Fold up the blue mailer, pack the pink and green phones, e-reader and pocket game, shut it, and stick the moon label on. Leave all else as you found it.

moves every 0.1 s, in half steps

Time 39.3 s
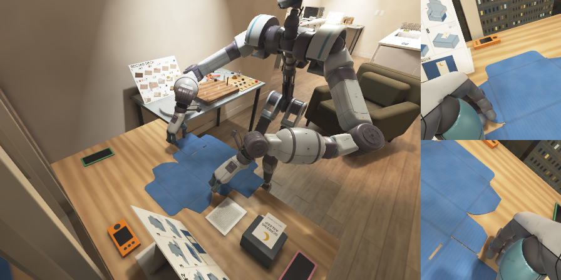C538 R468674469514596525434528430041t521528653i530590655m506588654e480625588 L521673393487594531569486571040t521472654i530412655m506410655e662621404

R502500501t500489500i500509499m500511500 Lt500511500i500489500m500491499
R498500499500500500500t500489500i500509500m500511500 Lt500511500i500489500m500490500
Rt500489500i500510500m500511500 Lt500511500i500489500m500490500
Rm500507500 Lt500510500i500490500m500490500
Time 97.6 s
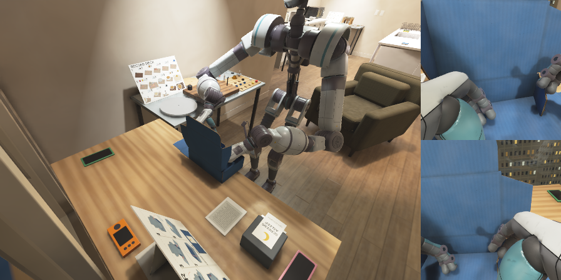C538 R507665458532582453414504449075t521510653i530606654m506605654e500636611 L524682434459584535568504573040t521472653i529412655m506412654e673666461

R486442573510480485500e457418570
R486468590511480484500
R487488600510482485500 Lm496475506
R484496603510484485500
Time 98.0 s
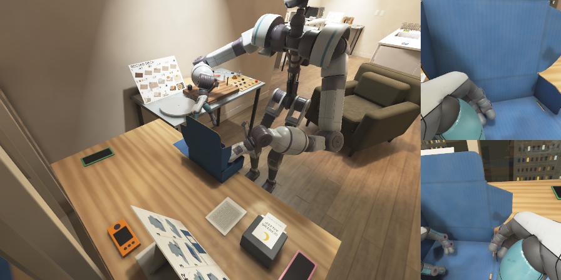C538 R506656474544582462422514439076t521510653i530606654m506605654e493619628 L524682434458584535569504573040t521472653i529412655m506412654e673666461

R489506604510484485500
R491520598507486483500
R497550588498492482500
R505578569492498480500
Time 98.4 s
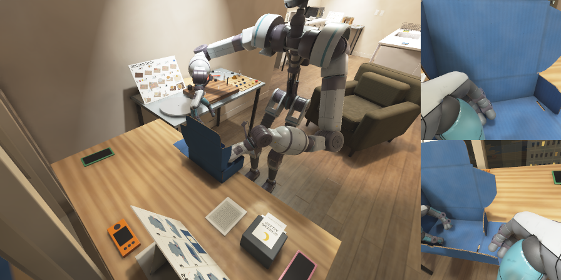C538 R505659498556577470430524433076t521510653i530606654m506605654e495606648 L524682434458584535569504573040t521472653i529412655m506412654e673666461

R514592546489502480500
R521588515489504485500e520514521
R529568476
R525542447498502496500
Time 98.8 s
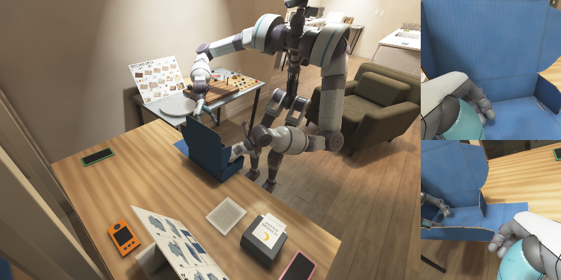C538 R511675503562569463431525432076t521510653i530606654m506605654e499608653 L524682434459584534568504573040t521472653i529412655m506412654e673666461

R502524441
R477512445
R466506447
R472502446
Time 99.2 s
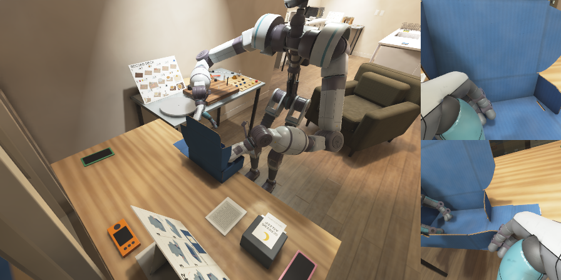C538 R510677493563568463432526432075t521510653i530606654m506605654e498618643 L524682434459584535568504573040t521472653i529412655m506412654e673666461

R479498442
R488494440
R499490441
R513490443
